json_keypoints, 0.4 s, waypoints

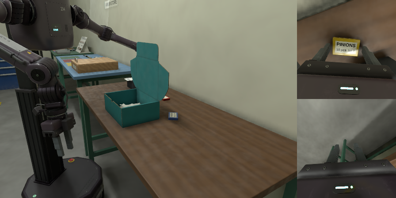R 426 -433 44, 14 -5 -99, 0 100 -5, 40. L 407 661 25, 18 7 -98, 36 -93 0, 88. Base. Camera 876 -947 446, -25 91 -33, 96 27 0
{"right": {"points": [409.9, -426.5, 162.7, 426.2, -462.7, 45.6, 426.2, -403.2, 42.4]}, "left": {"points": [385.3, 653.1, 143.2, 426.3, 610.6, 25.5, 386.9, 711.4, 25.2]}, "base": [0.0, 0.0, 0.000]}

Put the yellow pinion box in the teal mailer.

{"right": {"points": [410.1, -426.7, 162.6, 426.3, -462.7, 45.4, 426.3, -403.1, 42.3]}, "left": {"points": [385.4, 652.9, 134.0, 426.7, 610.7, 16.3, 387.3, 711.7, 16.2]}, "base": [0.0, -0.1, 0.000]}
